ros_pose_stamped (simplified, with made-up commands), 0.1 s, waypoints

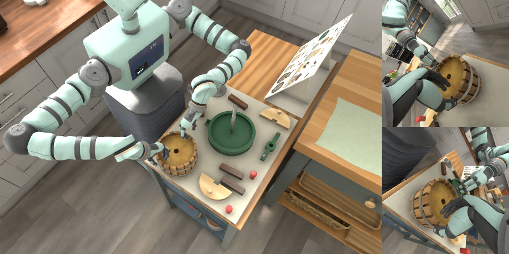R 417 -264 135, 20 -11 -97, 9 99 -9, 28, tips 13 19 105, 20 60 105, 5 59 105. L 426 -105 141, 11 2 -99, 4 100 2, 27, tips 12 -20 104, 20 -60 105, 5 -60 105. Base. Camera 793 -448 1016, -37 35 -86, 75 65 -6
right_pose: {position: {x: 0.4166, y: -0.2640, z: 0.1347}, orientation: {x: 0.042, y: 0.993, z: -0.049, w: 0.103}}
right_gripper: {position: 0.0278}
right_thumb: {thumb_x: 0.0126, thumb_y: 0.0191, thumb_z: 0.1047}
right_index: {index_x: 0.0197, index_y: 0.0597, index_z: 0.1055}
right_middle: {middle_x: 0.0054, middle_y: 0.0592, middle_z: 0.1054}
left_pose: {position: {x: 0.4260, y: -0.1052, z: 0.1414}, orientation: {x: 0.019, y: 0.998, z: 0.011, w: 0.054}}
left_gripper: {position: 0.0275}
left_thumb: {thumb_x: 0.0123, thumb_y: -0.0195, thumb_z: 0.1041}
left_index: {index_x: 0.0197, index_y: -0.0597, index_z: 0.1054}
left_middle: {middle_x: 0.0055, middle_y: -0.0595, middle_z: 0.1051}
base: {forward: 0.0000, left: 0.0000, turn_left: 0.000}

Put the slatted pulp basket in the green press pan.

right_pose: {position: {x: 0.4164, y: -0.2635, z: 0.1353}, orientation: {x: 0.043, y: 0.992, z: -0.050, w: 0.103}}
right_gripper: {position: 0.0280}
right_thumb: {thumb_x: 0.0128, thumb_y: 0.0189, thumb_z: 0.1047}
right_index: {index_x: 0.0197, index_y: 0.0594, index_z: 0.1056}
right_middle: {middle_x: 0.0054, middle_y: 0.0591, middle_z: 0.1054}
left_pose: {position: {x: 0.4263, y: -0.1103, z: 0.1369}, orientation: {x: 0.031, y: 0.998, z: 0.010, w: 0.058}}
left_gripper: {position: 0.0279}
left_thumb: {thumb_x: 0.0124, thumb_y: -0.0192, thumb_z: 0.1042}
left_index: {index_x: 0.0197, index_y: -0.0599, index_z: 0.1054}
left_middle: {middle_x: 0.0055, middle_y: -0.0597, middle_z: 0.1051}
base: {forward: -0.0002, left: -0.0001, turn_left: 0.000}
